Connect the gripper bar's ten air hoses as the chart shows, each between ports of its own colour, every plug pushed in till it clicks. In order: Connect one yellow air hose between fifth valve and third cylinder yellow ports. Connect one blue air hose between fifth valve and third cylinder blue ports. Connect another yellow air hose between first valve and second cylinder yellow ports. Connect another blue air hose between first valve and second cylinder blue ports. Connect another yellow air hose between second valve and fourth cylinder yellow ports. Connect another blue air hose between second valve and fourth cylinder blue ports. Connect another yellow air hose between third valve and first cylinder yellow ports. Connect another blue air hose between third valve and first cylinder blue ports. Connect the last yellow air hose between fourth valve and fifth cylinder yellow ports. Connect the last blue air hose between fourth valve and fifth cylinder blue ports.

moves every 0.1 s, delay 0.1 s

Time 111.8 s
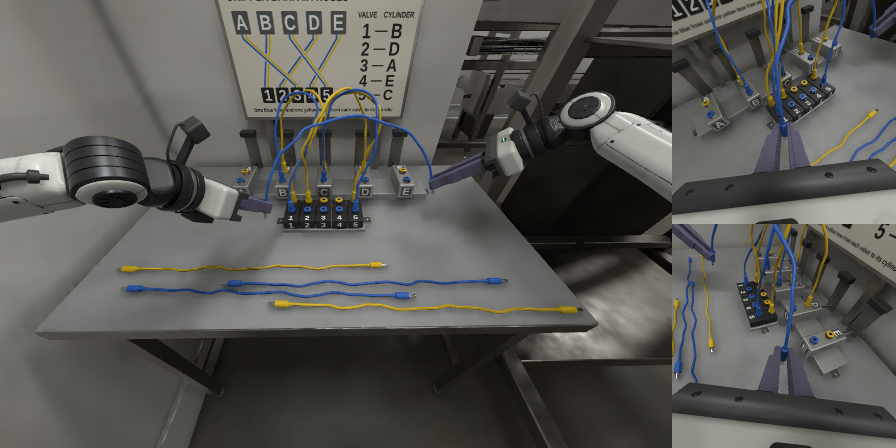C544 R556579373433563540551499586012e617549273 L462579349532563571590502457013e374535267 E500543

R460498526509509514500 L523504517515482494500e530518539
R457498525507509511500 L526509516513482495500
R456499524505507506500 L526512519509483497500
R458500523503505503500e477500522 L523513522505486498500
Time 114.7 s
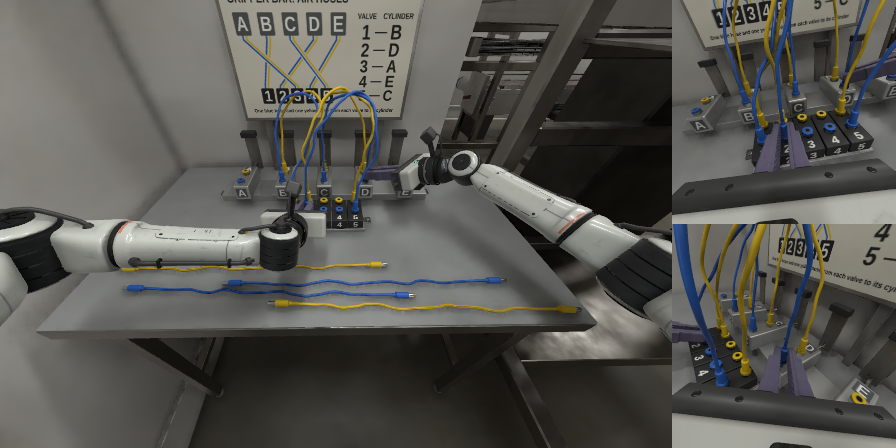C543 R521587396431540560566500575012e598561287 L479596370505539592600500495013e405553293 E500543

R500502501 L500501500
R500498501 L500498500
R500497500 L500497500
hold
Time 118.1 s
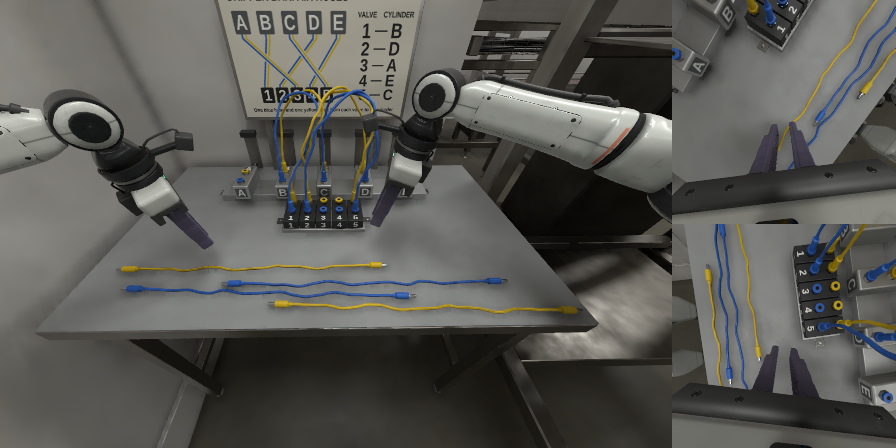C544 R521589343485599505524499597021e590530293 L423593331508599509561502421021e373530265 E500543

R493510481496493482500 L460506492491519515500
R492511484497493482500 L460507495493519516500
R491511486497492482500 L460508496494520517500
R491512488498492482500 L461508498495520517500
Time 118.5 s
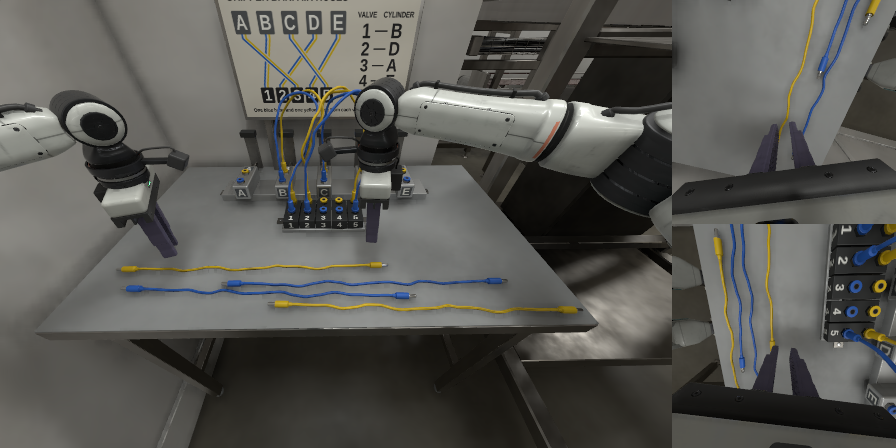C543 R518593336510600500514499599021e579527297 L407595328488599498538503407021e374530266 E500543

R491512489498492482500e457498505 L461508498495520517500
R492510490498493484500e461497502 L465507498495518515500
R493508492499495487500e467502501 L471505499496515513500
R495506494500496491500 L480503499498510509500
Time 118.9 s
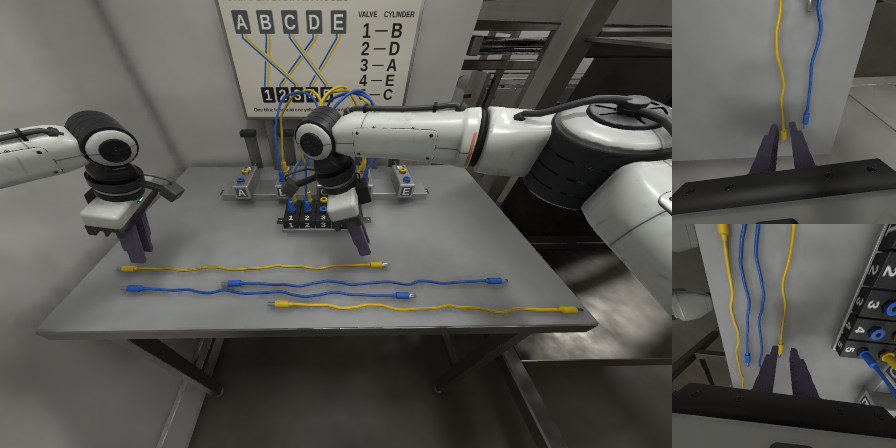C544 R515598332535594499502500600021e560526299 L391598328465594498509501400021e374530266 E500543

R497504496500497494500 L488502499499506506500
L494501500
L498501500500501501500
R500501500 L500500500
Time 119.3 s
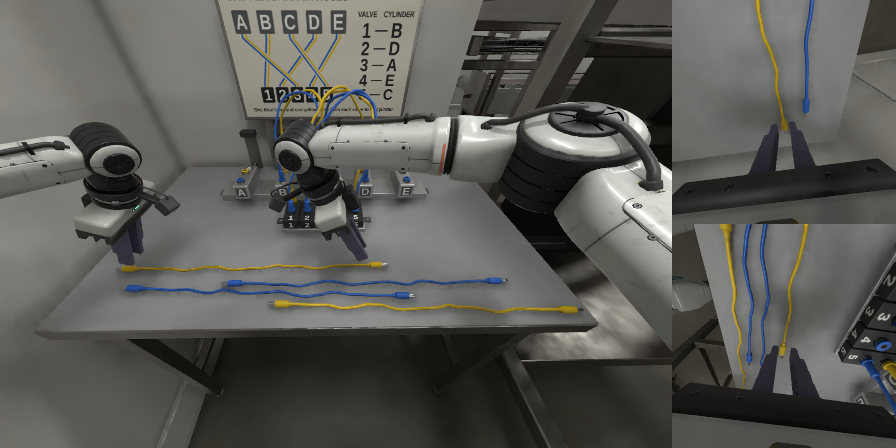C544 R514599330542591500499500600021e553528299 L386599327457590500500500400021e373531265 E500543

hold
hold
hold
R505504500 L496504500
R510509499 L491509500
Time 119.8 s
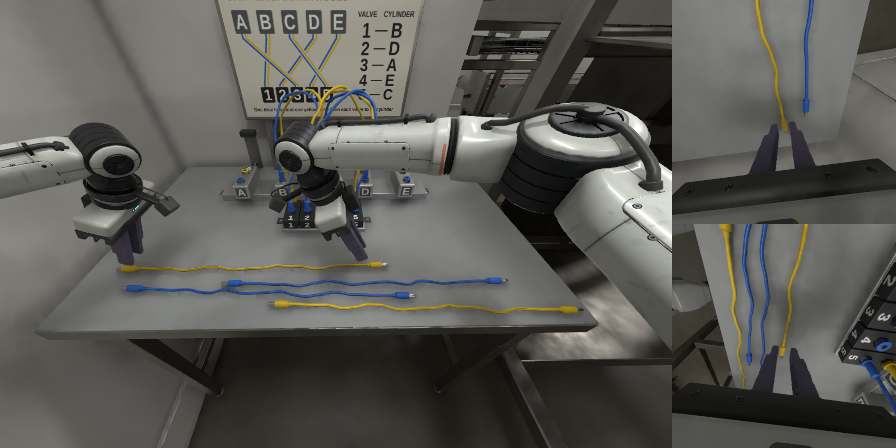C543 R514600330542591501499500600021e554528299 L386600327457590500500500400021e373531265 E500543

R514513499 L487514500500499499500e497503496
R515516499499500499500 L485517500e497503496
R512516499 L487517500
R509515500 L491515500
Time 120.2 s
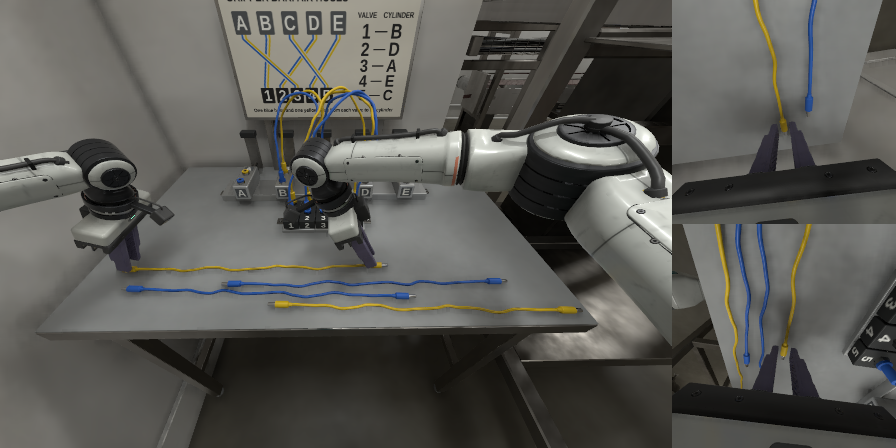C543 R520606330542591500499501600021e558530300 L380606327458591499501500400021e372533264 E500543

R506512500 L495511500
R503508500 L497508501
R501504500 L499504500
hold
